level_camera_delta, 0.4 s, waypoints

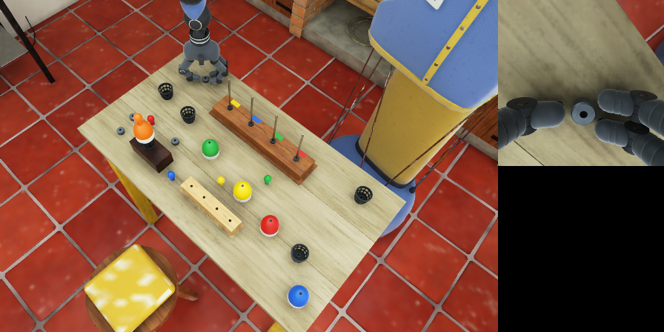R -128 986 859, 0 100 0, 100 0 5, 28, tips 0 -26 159, 15 24 160, -15 24 160. Base. Camera 992, 2 88 47, 100 -2 0

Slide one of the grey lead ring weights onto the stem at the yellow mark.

R500504500500500500495t500503500i500496500m500496500 B500500500
